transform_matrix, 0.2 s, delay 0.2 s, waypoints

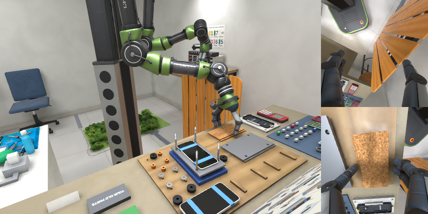R 467 -227 33, -1 0 -100, -67 74 0, 80, tips 0 -49 145, 12 49 147, -12 48 146. L 372 261 210, 1 0 -100, 38 92 0, 126, tips 0 75 145, 12 -74 147, -12 -74 147. Base. Camera 377 -976 429, -23 90 -37, 97 22 -7
right matrix: -0.743 -0.669 -0.005 0.467 -0.669 0.743 0.000 -0.227 0.004 0.003 -1.000 0.033; gripper: 0.080; thumb: 0.000 -0.049 0.145; index: 0.012 0.049 0.147; middle: -0.012 0.048 0.146
left matrix: -0.924 0.382 0.005 0.372 0.382 0.924 0.001 0.261 -0.005 0.003 -1.000 0.210; gripper: 0.126; thumb: 0.000 0.075 0.145; index: 0.012 -0.074 0.147; middle: -0.012 -0.074 0.147
base: 0.000 0.000 0.000

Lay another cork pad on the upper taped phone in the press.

right matrix: -0.737 -0.676 -0.006 0.467 -0.676 0.737 -0.002 -0.227 0.005 0.003 -1.000 0.023; gripper: 0.079; thumb: 0.000 -0.047 0.145; index: 0.012 0.046 0.147; middle: -0.012 0.045 0.146
left matrix: -0.924 0.382 0.005 0.372 0.382 0.924 0.001 0.261 -0.004 0.003 -1.000 0.210
